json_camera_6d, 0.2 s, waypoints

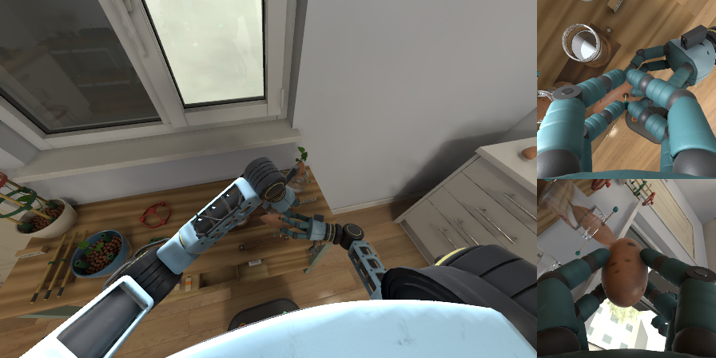R 59 153 626, -97 -18 13, -16 11 -98, 26, tips 19 -22 130, 19 20 130, -19 19 130, -19 -20 131. L 49 79 560, 25 36 90, 74 53 -42, 0, tips 19 7 131, 19 -8 130, -19 -9 129, -19 9 129. Base. Camera 766, 0 -62 -78
{"right": {"position": [0.059, 0.153, 0.626], "rotation": [-0.167, 0.977, 0.136, -0.156, 0.110, -0.982], "gripper": 0.026, "thumb": [0.019, -0.022, 0.130], "index": [0.019, 0.020, 0.130], "middle": [-0.019, 0.019, 0.130], "ring": [-0.019, -0.020, 0.131]}, "left": {"position": [0.049, 0.079, 0.560], "rotation": [0.625, -0.769, 0.135, 0.738, 0.525, -0.423], "gripper": 0.000, "thumb": [0.019, 0.007, 0.131], "index": [0.019, -0.008, 0.130], "middle": [-0.019, -0.009, 0.129], "ring": [-0.019, 0.009, 0.129]}, "base": [0.000, 0.000, 0.000]}

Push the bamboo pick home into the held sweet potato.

{"right": {"position": [0.059, 0.153, 0.626], "rotation": [-0.169, 0.977, 0.133, -0.155, 0.107, -0.982], "gripper": 0.011, "thumb": [0.017, 0.002, 0.120], "index": [0.023, -0.014, 0.111], "middle": [-0.015, -0.013, 0.112], "ring": [-0.015, 0.014, 0.112]}, "left": {"position": [0.049, 0.078, 0.559], "rotation": [0.624, -0.770, 0.134, 0.738, 0.525, -0.424], "gripper": 0.017, "thumb": [0.019, 0.017, 0.131], "index": [0.019, -0.017, 0.131], "middle": [-0.019, -0.021, 0.131], "ring": [-0.019, 0.020, 0.131]}, "base": [0.000, 0.000, 0.000]}
